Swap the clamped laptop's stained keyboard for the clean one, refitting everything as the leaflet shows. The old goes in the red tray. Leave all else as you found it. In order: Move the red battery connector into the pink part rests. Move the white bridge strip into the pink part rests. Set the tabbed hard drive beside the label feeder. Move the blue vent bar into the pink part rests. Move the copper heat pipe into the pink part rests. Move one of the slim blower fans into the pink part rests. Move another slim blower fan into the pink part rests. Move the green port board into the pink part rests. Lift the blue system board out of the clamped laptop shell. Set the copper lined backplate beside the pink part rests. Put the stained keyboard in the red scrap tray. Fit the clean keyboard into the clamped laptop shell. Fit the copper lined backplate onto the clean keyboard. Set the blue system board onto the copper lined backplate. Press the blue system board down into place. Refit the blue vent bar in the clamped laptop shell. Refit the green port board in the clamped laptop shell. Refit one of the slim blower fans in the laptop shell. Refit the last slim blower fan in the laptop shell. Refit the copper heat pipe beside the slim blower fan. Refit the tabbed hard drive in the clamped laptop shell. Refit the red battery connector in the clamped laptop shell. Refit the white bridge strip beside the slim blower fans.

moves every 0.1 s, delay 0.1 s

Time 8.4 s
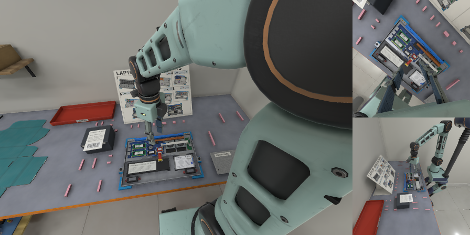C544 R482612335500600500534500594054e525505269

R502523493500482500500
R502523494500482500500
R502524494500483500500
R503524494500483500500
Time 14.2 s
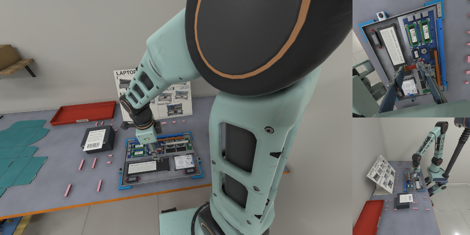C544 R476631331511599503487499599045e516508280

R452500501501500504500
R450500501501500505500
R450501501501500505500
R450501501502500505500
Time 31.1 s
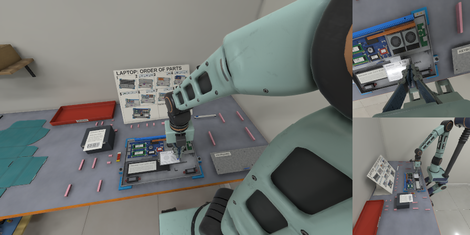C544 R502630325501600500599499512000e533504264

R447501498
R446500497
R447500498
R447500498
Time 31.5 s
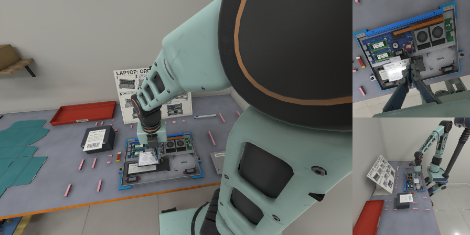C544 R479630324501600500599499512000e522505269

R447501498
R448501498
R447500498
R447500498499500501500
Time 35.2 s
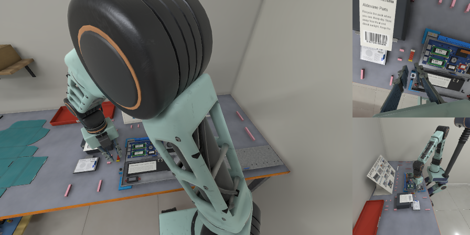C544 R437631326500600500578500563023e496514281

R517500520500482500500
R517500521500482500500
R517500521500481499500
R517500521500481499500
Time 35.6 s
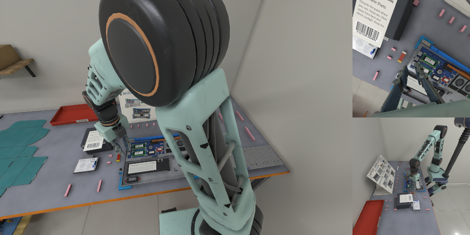C544 R446631335500600500554500584023e500513285

R516500520500482500500
R516500521500482500500
R517500521500482500500
R517500521500481500500
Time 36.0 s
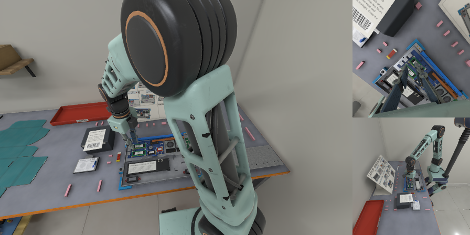C544 R453631343500600500533500595023e502514289

R516500521500481500500e503502507
R516500521500482500500
R515501519501483500500
R514504517501485500500
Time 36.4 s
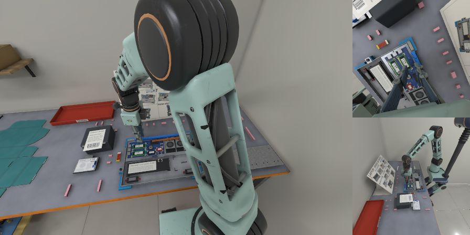C544 R461631353500600499502501600023e505515294

R510508513500488500500
R506512508500493500500
R503512503
R501509500
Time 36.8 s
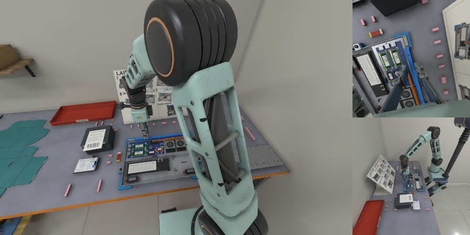C544 R465635357500600500487500599023e505516297

R500505500
hold
hold
R500500500
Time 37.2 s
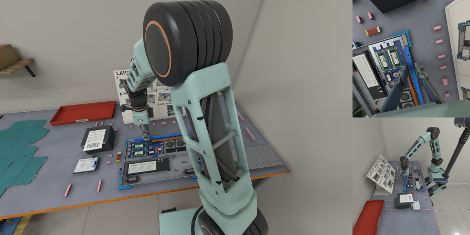C544 R465637357500600500487500599023e505517298

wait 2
R500502500
R500504500
R499506500
R499507500500499499500
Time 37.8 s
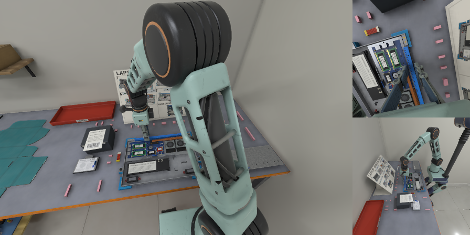C544 R465638357500600500487500599023e504517298

R500506500
R500504500
hold
hold
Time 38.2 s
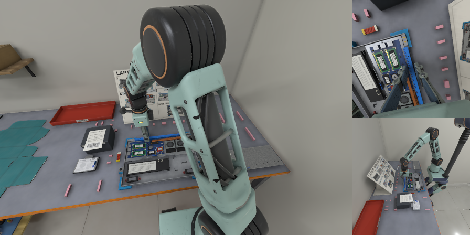C544 R465640357501600500486500599023e503518299

R500500500501500500477
hold
hold
hold
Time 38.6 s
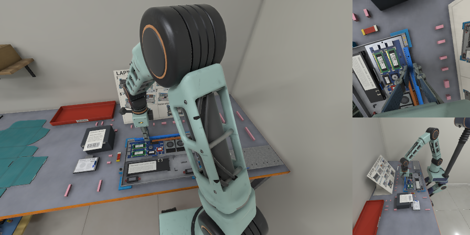C544 R464640357501600501486499599013e503518299

hold
hold
R500497500
R500493500
R500486500
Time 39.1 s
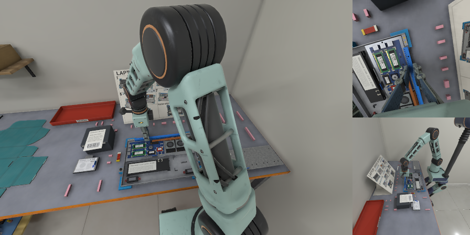C544 R465640357501600501486499599013e504518299

R497483501
R489486504
R479492506499500500500
R467498510
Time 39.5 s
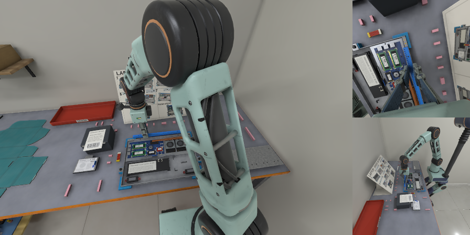C544 R461633359501600501486499599013e503517298

R457500513
R456501513
R461502512
R474507508
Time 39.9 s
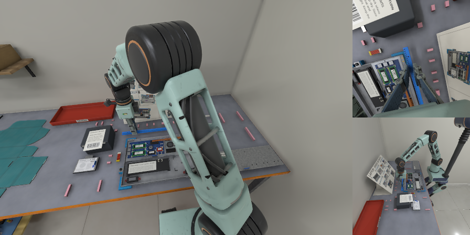C544 R446633363502600500486500599013e495524303

R486512504
R494516502
R499517501
R501515500
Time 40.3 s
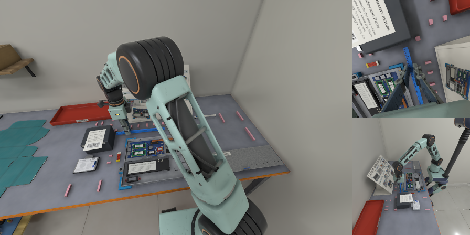C544 R438638366501600500486500599013e490529307

R501511500
R500506500
R500503500500500500511
hold
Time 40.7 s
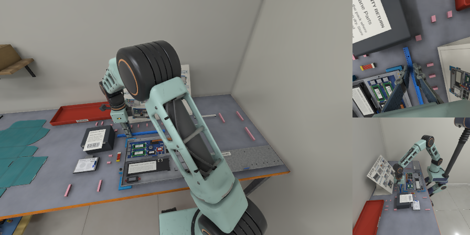C544 R439642366501600500486500599013e489530308

hold
hold
hold
hold
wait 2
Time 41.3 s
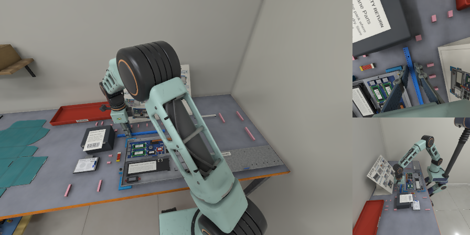C544 R439643366501600500486500599024e489531308

hold
hold
R500497500
R500493500
R500485500
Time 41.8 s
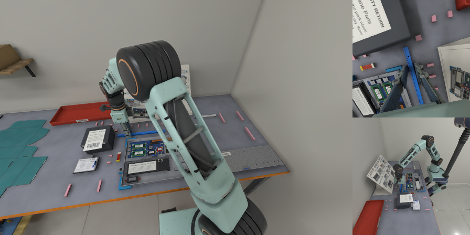C544 R439642366501600500486500599024e489530308

R501479500500500500492
R506479499500500499500
R513483497500500498500
R526490493500500496500
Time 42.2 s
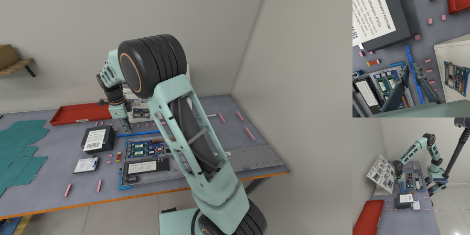C544 R441633365502600500486500599016e492526305

R539495490501500495500
R547499488501500493500
R550500487501500492500e513484482
R552500487501500492500e513485482
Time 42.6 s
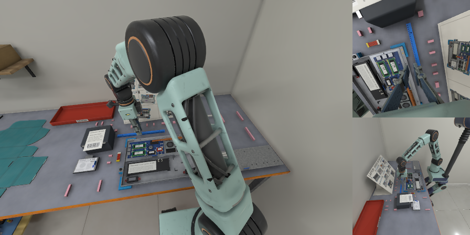C544 R457632361510600502486500599016e498521300

R551500487500500493500
R544502489500501493500
R535504491500501494500
R521508494500500496500
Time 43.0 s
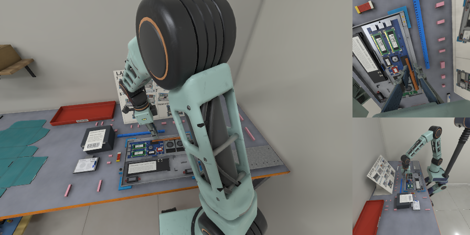C544 R478633355519598503487500599016e504515293

R510511498
R503509500500500499500
R501505499
hold
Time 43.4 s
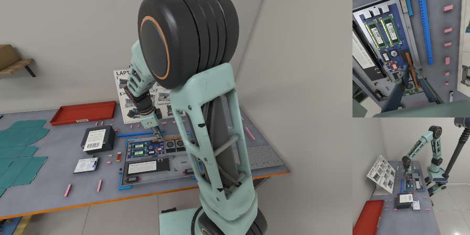C544 R482636354522598503487500599016e504515293

R499501500
hold
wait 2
R500502501
R500504501
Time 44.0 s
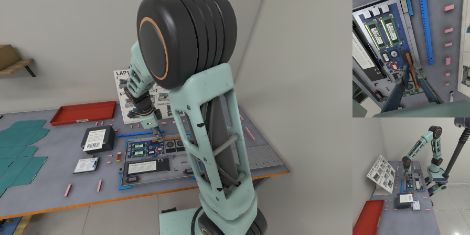C544 R482637354522598503487500599016e504515294

R500507500
R500508500
R500506500
R500503500
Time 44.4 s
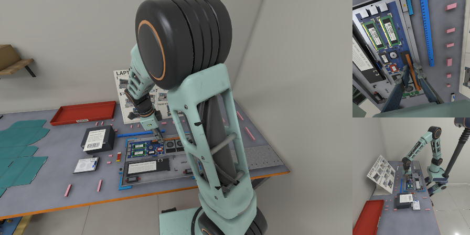C544 R482639354522598503487500599016e503516295

hold
R500501500500500500492
R500501500500500499492
R500501500500500499492
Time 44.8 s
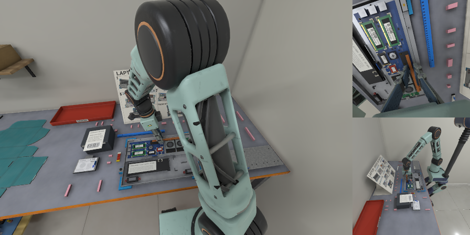C544 R482640354522598503487500599016e503516295

R500501500500500500488
hold
hold
hold
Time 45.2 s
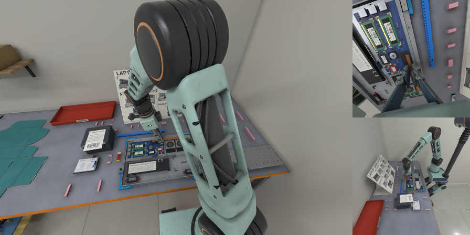C544 R482640354522597503487500599008e503516295

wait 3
R500499501
R500497501
R500493501
R500490500
R500491500
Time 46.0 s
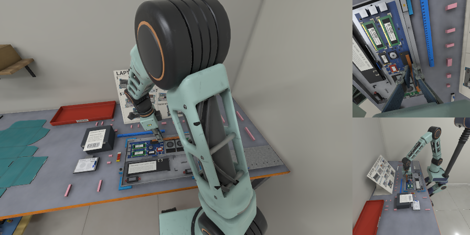C544 R482639354522598503487500599008e503516295

R500494500
hold
hold
hold
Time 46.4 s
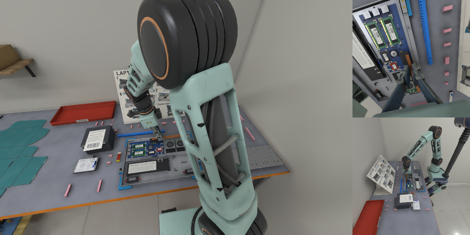C544 R482636354522598503487500599008e504515294

hold
hold
R500500499
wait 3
R500497500
R500493500
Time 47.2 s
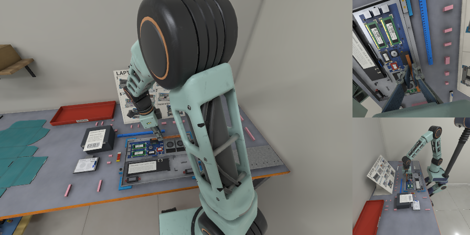C544 R482636354522598503487500599008e504515293

R501489501
R504487505
R512490513
R520495521
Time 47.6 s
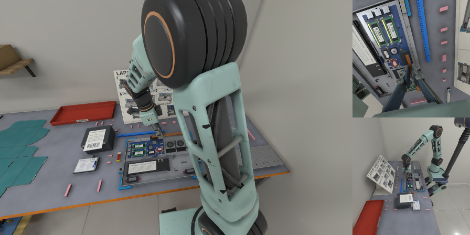C544 R483631356522598503487500599008e506514292

R527499528
R531500532
R530504531
R525509525
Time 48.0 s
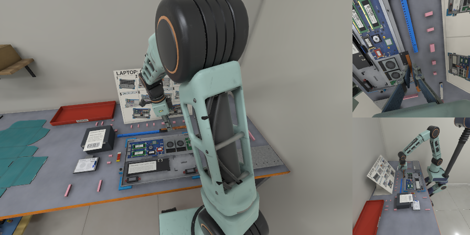C544 R497631369522598502487501599008e509516299

R516514516
R508518508
R502519503
R501517501
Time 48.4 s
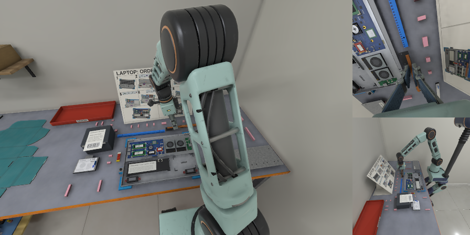C544 R501639374522597502487501599008e508519305

R500513500
R500510499
R500506499
R500503499
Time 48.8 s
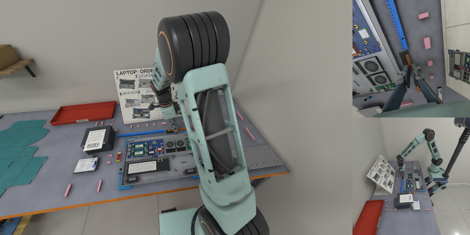C544 R501643374522597503487500599008e507520306

hold
hold
R500502499
R500501499499500501511
hold
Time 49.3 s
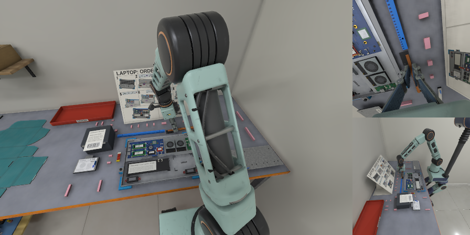C544 R501643374522597503487500599008e507520306

hold
R500500500
hold
hold
hold
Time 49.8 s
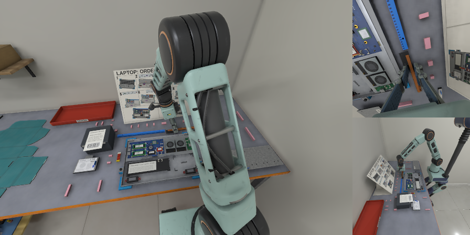C544 R501643374522598502487501599019e508521306

R500498500
R500494500
R500486500
R500480499500500500539
R499479495500500501500
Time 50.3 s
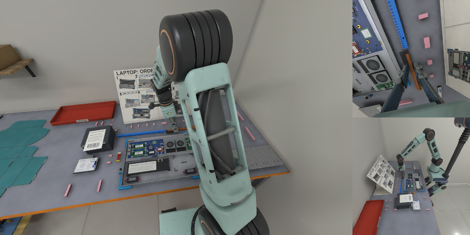C544 R502640374522598502487501599019e508519305

R497484488500500502500
R494491475499500505500
R491497463499500508500
R491499457499500510500
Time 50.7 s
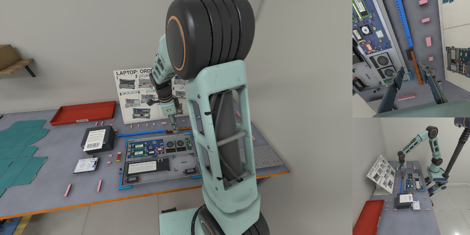C544 R500633366516599502487500599058e514513295

R491500455498500511500
R492502464498500509500
R495505476498500506500
R497510487
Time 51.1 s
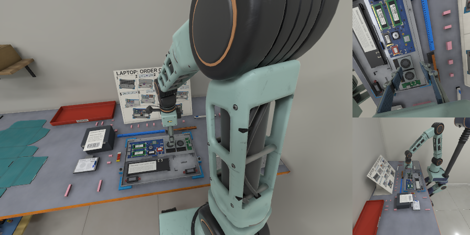C544 R496633350503600501487499599058e519509286

R499514495
R499514499
R500511500
R501507500
